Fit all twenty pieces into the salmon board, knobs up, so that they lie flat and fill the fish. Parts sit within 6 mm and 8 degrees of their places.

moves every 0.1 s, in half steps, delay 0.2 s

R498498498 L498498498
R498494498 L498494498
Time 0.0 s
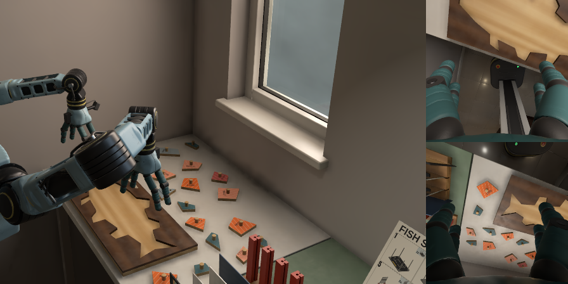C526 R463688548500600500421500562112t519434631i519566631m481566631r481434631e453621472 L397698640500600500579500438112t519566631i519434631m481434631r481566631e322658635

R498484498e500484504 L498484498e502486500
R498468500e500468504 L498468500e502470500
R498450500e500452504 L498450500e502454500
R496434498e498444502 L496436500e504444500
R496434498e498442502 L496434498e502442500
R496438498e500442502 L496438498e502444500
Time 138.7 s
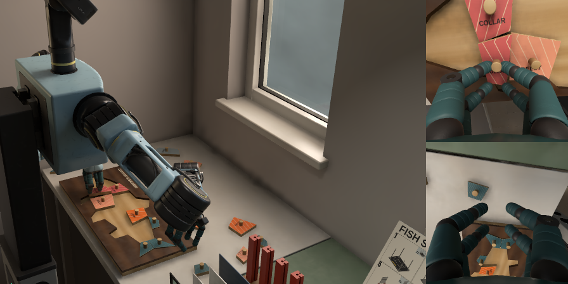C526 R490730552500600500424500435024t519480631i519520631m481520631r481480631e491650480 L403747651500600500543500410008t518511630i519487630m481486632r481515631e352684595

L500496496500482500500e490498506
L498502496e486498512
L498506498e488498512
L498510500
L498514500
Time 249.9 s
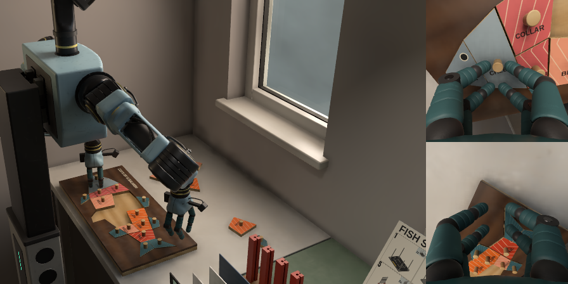C526 R484742583500600500454500411023t519481631i519520631m481520631r481480631e484649517 L401751667500600500523500403023t519521631i519481631m481485631r481515631e329679648

L500476502r500507500
L504454504i500504499m500504499r500496499
L516452512t500496498i500509497m500512497r500488497
L532466522500502500500t500499500i500499500m500504500r500496500
L556484537500504500500t500498500i500501500m500501500
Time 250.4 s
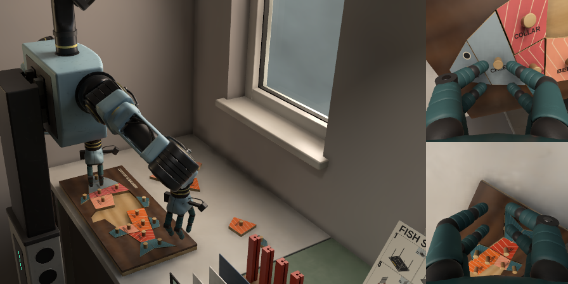C526 R484742583500600500454500411023t519481631i519520631m481520631r481480631e484649517 L402746667500600500523500403020t519519631i519483630m481480630r481520630e329679648

L581494553t500502502i500495502m500497502
L605498567500506500500t500501501i500497501r500502501e609574551
L623498579500508500500e629574562
L633498584500508500500e639564570
L635498588500508500500
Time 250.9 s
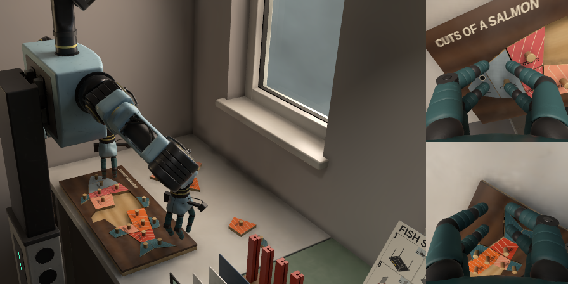C526 R484742583500600500454500411023t519481631i519520631m481520631r481480631e484649517 L418744677500600500520500402022t519519631i519481631m481481631r481519631e345691655

L637496588500508498500
L637496588500508498500
L637496586500508498500
L635496586500508498500
L635496586502510498500
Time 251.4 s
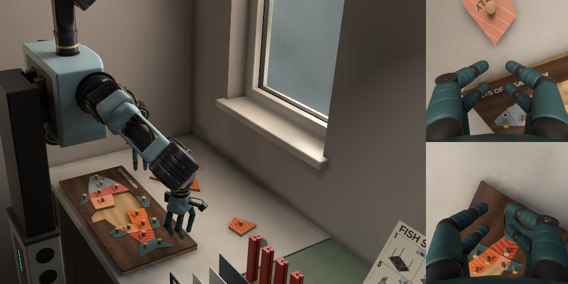C526 R484742583500600500454500411023t519481631i519520631m481520631r481480631e484649517 L445745695499600500515500401022t519519631i519481631m481481631r481520631e374698669

L635496586502510496500
L627496582502508496500
L617498575502508496500
L597506563
L577516551
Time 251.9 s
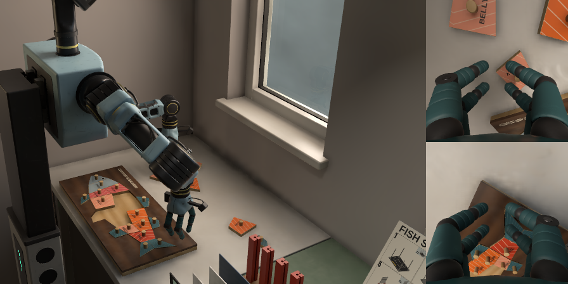C526 R484742583500600500454500411023t519481631i519520631m481520631r481480631e484649517 L471744711499600499509500400022t519519631i519481631m481481631r481520631e401689682

L552520537502504498500
L534518526
L516512514
L506508506
hold
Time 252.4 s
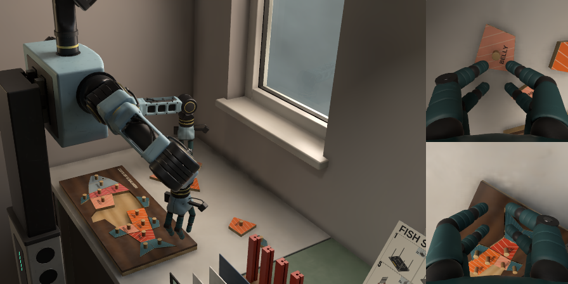C526 R484742583500600500454500411023t519481631i519520631m481520631r481480631e484649517 L483747719499600500506500400022t519519631i519481631m481481631r481520631e414678687

L498502500500500498500
hold
L496500500
L496502500
L496516500
L496530500
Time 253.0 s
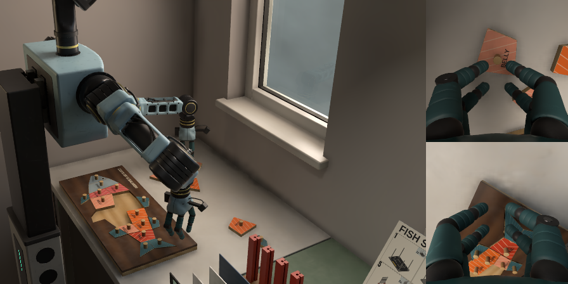C526 R484742583500600500454500411023t519481631i519520631m481520631r481480631e484649517 L483748719500600500506500400022t519519631i519481631m481481631r481520631e415678687

L496538498
L496534500t500494500i500505500m500506500r500495500
L496522500
L496512500t500494500i500505500m500506500
Lt500494500i500505500m500506500r500495500
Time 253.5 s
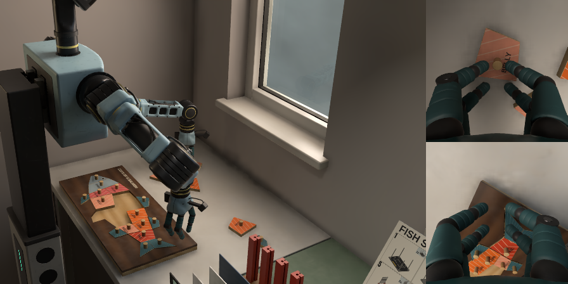C526 R484742583500600500454500411023t519481631i519520631m481520631r481480631e484649517 L483754719500600500506500400016t519515631i519484631m481484631r481517631e417676688

Lt500494500i500505500m500506500r500495500
Lt500499500i500501500m500506500
Lt500500499m500506499r500495500
Li500500499m500505500r500495500
Lr500495500
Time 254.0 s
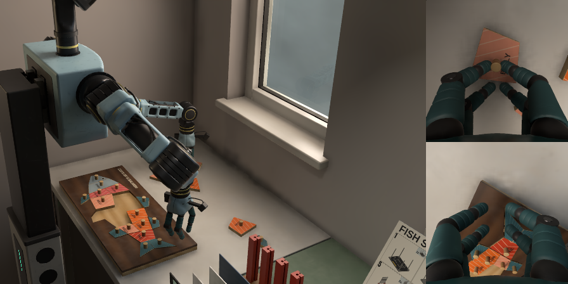C526 R484742583500600500454500411023t519481631i519520631m481520631r481480631e484649517 L483755719500600500506500400010t519512632i519485632m481492631r481511631e417676687

Lr500495500
Lt500497499i500505498m500504498r500497498
Lt500494498i500510497m500509495r500492496
Lt500491496i500515494m500514492r500488493
hold
L496494500t500491496i500513495m500512494
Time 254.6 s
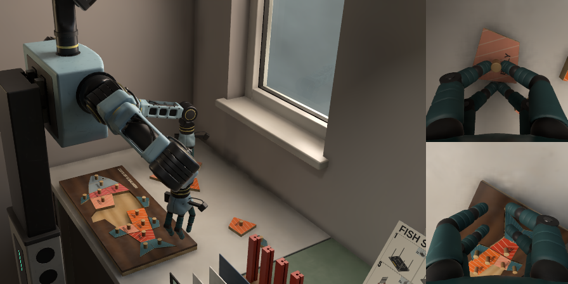C526 R484742583500600500454500411023t519481631i519520631m481520631r481480631e484649517 L483755719500600500506500400008t519511631i519487631m481495631r481507631e417676687

L496472498t500492497
L494448494
L486434480500504500500
L476436462500510500500
L459450434500516500500
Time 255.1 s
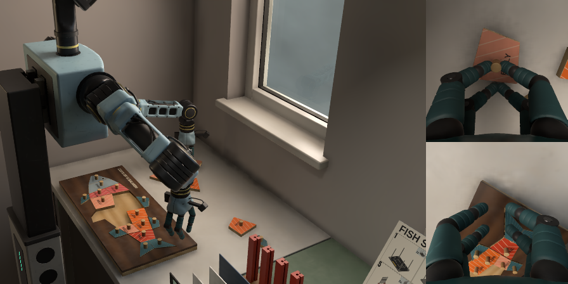C526 R484742583500600500454500411023t519481631i519520631m481520631r481480631e484649517 L483750718500600500506500400007t519511631i519487631m481496630r481507630e414679687

L445466409500522500500e426558463
L429482381500530500500
L418492361498534502500
L412498347498538502500
L410500343498540502500
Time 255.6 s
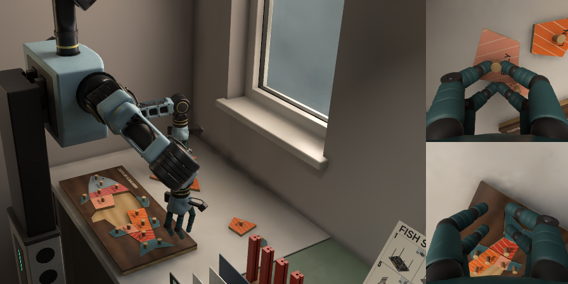C526 R484742583500600500454500411023t519481631i519520631m481520631r481480631e484649517 L474742703501600501493501400007t519511631i519487631m481496630r481507630e398691678

L410500341498540502500
L410500341498540502500
L410500341498538502500
L410500339498540502500
L410500339496540502500e426502461
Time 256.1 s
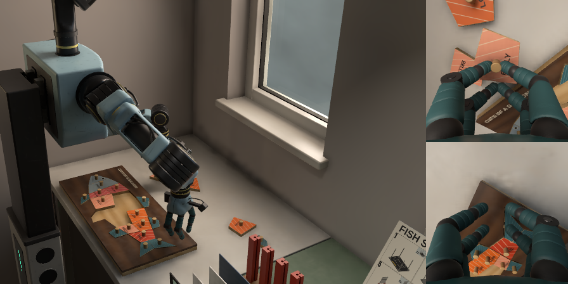C526 R484742583500600500454500411023t519481631i519520631m481520631r481480631e484649517 L458742673501600501467502406007t519511631i519487631m481496630r481507630e380697666

L410500339496540502500
L412500341498540502500
L412500343498538502500
L420500355498536502500
L428500373498530500500
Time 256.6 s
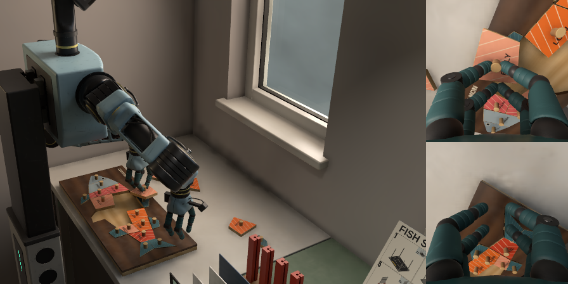C526 R484742583500600500454500411023t519481631i519520631m481520631r481480631e484649517 L441742642501600501443501418007t519510631i519487631m481496630r481507630e366697659

L443500401498524500500
L457506427498518500500
L471520452498512500500
L484532472
L490530486498504500500
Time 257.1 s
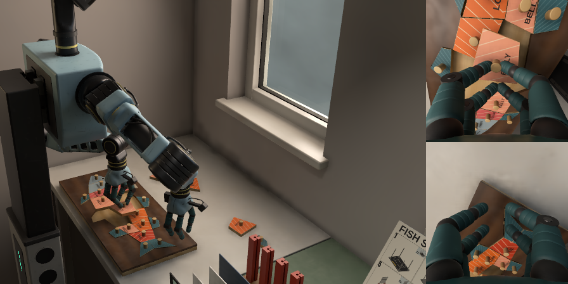C526 R484742583500600500454500411023t519481631i519520631m481520631r481480631e484649517 L430743620501600501429501429007t519510631i519487631m481496630r481507630e361696653

hold
L496508500
hold
hold
hold
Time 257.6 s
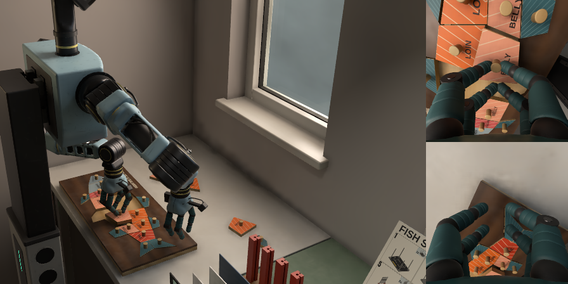C526 R484742583500600500454500411023t519481631i519520631m481520631r481480631e484649517 L428747617500600500428500431007t519510631i519487631m481496630r481507630e361696653

L498498500500502500500
L496498498500504500500
L496502498
L496508500
L498518500
L498522500
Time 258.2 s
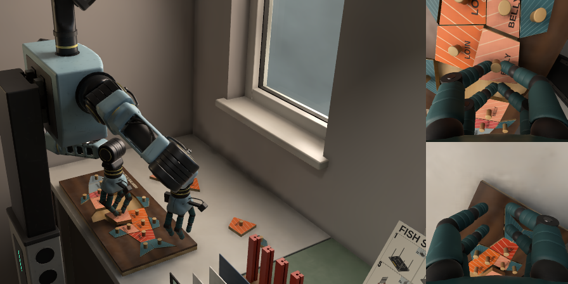C526 R484742583500600500454500411023t519481631i519520631m481520631r481480631e484649517 L428747617500600500427500432007t519510631i519487631m481496630r481507630e361696654

L500520498
L500514498
L500510498
L500504498
hold
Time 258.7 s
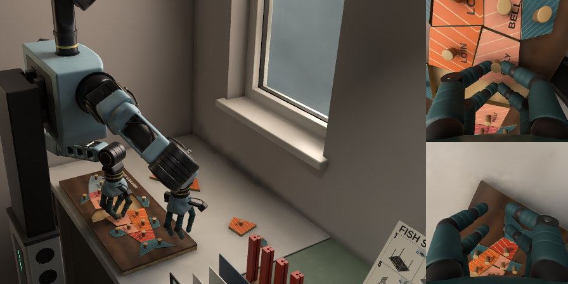C526 R484742583500600500454500411023t519481631i519520631m481520631r481480631e484649517 L428751617500600500427500432007t519510631i519487631m481496630r481507630e361696653

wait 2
Lt500496499i500507498m500506498r500494498
Lt500499500i500499500m500501500r500501500
Lt500502500i500498500m500498500r500502500
Lt500504500i500496500m500496500r500504500
Lt500509500i500492500m500487500r500510500
Lt500509500i500491500m500487500
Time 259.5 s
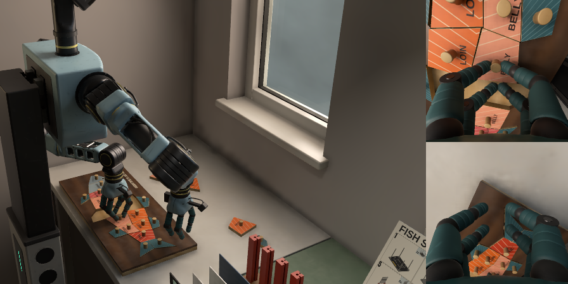C526 R484742583500600500454500411023t519481631i519520631m481520631r481480631e484649517 L429751617500600500427500432012t519513631i519485631m481494631r481509631e361696653

Lt500506500i500493500r500509500
Lt500503500i500497500r500506500
L498486502i500501500r500505500e504502504
L498462502t500499500i500504500r500502500e504502504
L506450512t500497500i500505499m500505499r500495499
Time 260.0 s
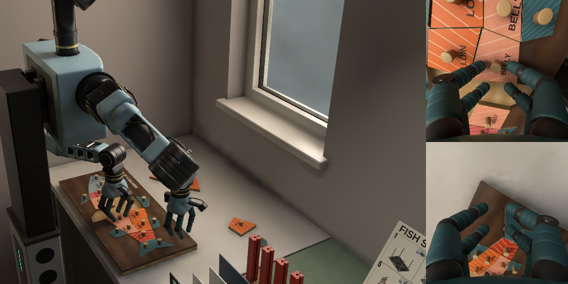C526 R484742583500600500454500411023t519481631i519520631m481520631r481480631e484649517 L429751617500600500427500432028t519521631i519477631m481481631r481520631e361696653

L516458524500502500500t500494498i500509497m500510497r500489497
L537476546t500499500i500503500m500502500r500498500
L555490569500504500500t500501501i500499501m500496501r500503501
L575498593500506502500
L593500613500508500500
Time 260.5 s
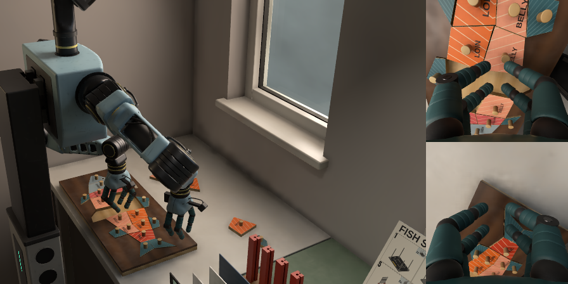C526 R484742583500600500454500411023t519481631i519520631m481520631r481480631e484649517 L433744622500600500426500433019t519518631i519483630m481485630r481516630e364697656

L604498627500510500500
L610498633500510498500
L610496635500510498500
L610498635500510498500
L610496635502510498500
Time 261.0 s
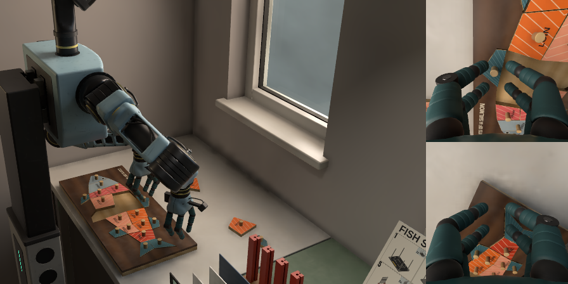C526 R484742583500600500454500411023t519481631i519520631m481520631r481480631e484649517 L453744646500600499422499438022t519519632i519481631m481481631r481520631e379698664

L612496637502510498500
L608496631502510498500
L601496623500508498500
L587502609500506498500
L571510589500506498500
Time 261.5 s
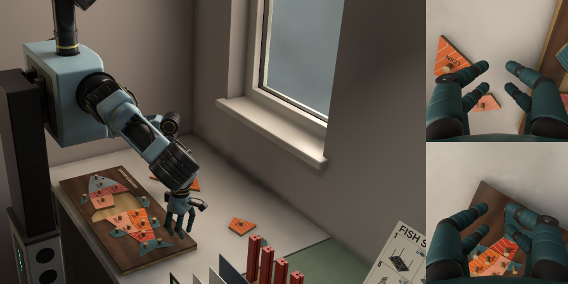C526 R484742583500600500454500411023t519481631i519520631m481520631r481480631e484649517 L475744672499600500418499443022t519519632i519481631m481481631r481520631e398692675

L553518567
L535520548502504498500
L518516530
hold
L502502506
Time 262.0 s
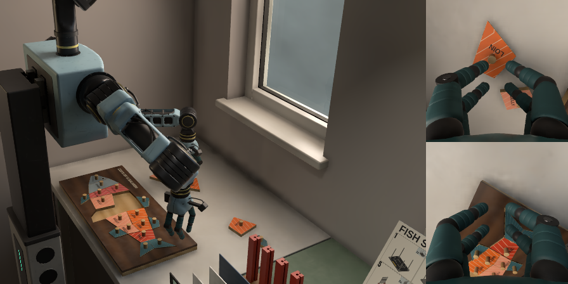C526 R484742583500600500454500411023t519481631i519520631m481520631r481480631e484649517 L486747686499600499416499446022t519519632i519481631m481481631r481520631e410685680

hold
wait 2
L498518498
L498534498
L498542498
L498536500t500494500i500505500m500505500r500495500
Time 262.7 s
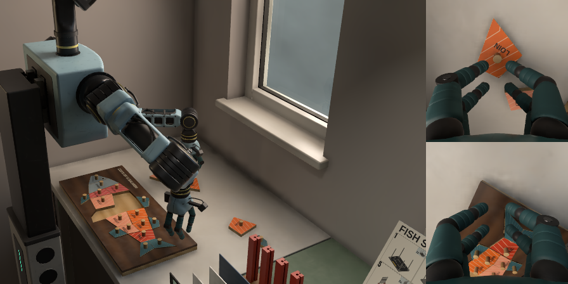C526 R484742583500600500454500411023t519481631i519520631m481520631r481480631e484649517 L486749686500600500416500446022t519519632i519481631m481481631r481520631e411684679

L496524500
Lt500494500i500505500m500505500
Lt500494500i500505500m500506500r500495500
Lt500494500i500505500m500505500r500495500
L498498502t500499499i500501500m500505500r500495500
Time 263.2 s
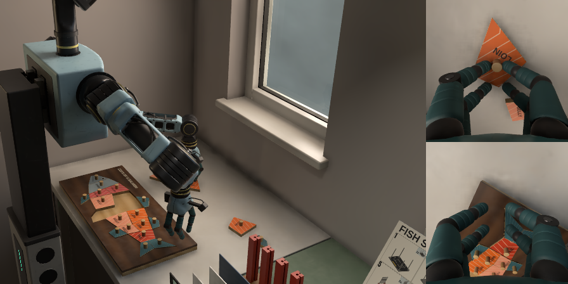C526 R484742583500600500454500411023t519481631i519520631m481520631r481480631e484649517 L486755686500600500416500446012t519513632i519485631m481485631r481515631e411684679

Lm500506500r500495500
Lm500505500r500495500
Lm500505500r500495500
Lr500495500
Lt500496499i500507498m500505498r500496498
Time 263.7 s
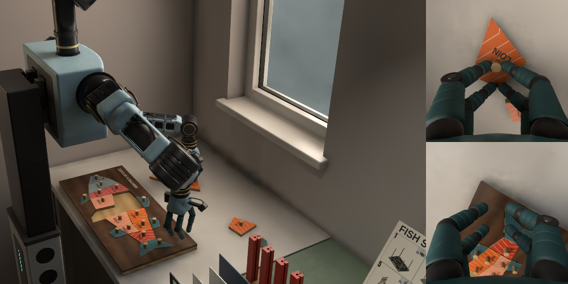C526 R484742583500600500454500411023t519481631i519520631m481520631r481480631e484649517 L486755686500600500416500446011t519513631i519486632m481493631r481508631e411684679

Lt500493498i500512496m500509495r500492496
L496494500t500491497i500515494m500513493r500489494
L496474500t500492496r500489494
L492450498500502500500t500491496i500514494m500512494r500488494
L482436490500508498500e474512516
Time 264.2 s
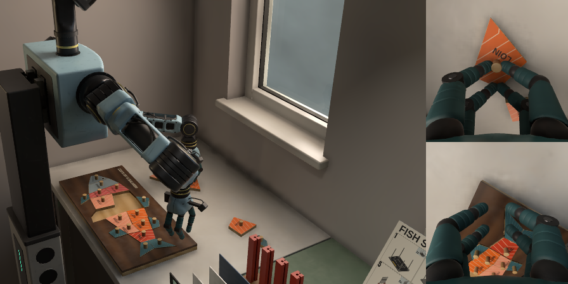C526 R484742583500600500454500411023t519481631i519520631m481520631r481480631e484649517 L486754686500600500416500446007t519511631i519488631m481495631r481506631e411684679

L464436482500518500500
L440450469500530500500
L415466455500542502500
L391482441500554502500
L375492432500564502500
